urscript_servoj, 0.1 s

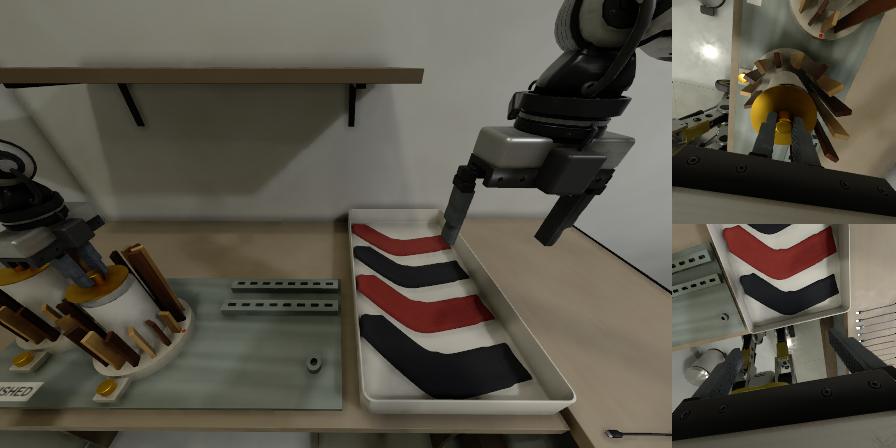R joints 129 51 -101 115 -60 98 -117, 353 -197 375, 0 0 -100, 0 -100 0, 110. L joints 109 81 -105 97 -86 93 -73, 397 450 237, 0 0 -100, 100 1 0, 20. Torso joints 437. Base. Camera 128 2 546, 82 2 -58, 2 -100 0
servoj([2.2561, 0.8945, -1.7690, 2.0016, -1.0441, 1.7065, -2.0411]) # right
rq_move(0) # right
servoj([1.9057, 1.4055, -1.8342, 1.6967, -1.5052, 1.6315, -1.2710]) # left
rq_move(208) # left
set_torso([0.437])
set_base([0.000, 0.000, 0.0000])

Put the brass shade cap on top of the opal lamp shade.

servoj([1.8934, 1.3996, -1.8398, 1.6828, -1.5137, 1.6126, -1.2798]) # left
rq_move(255) # left
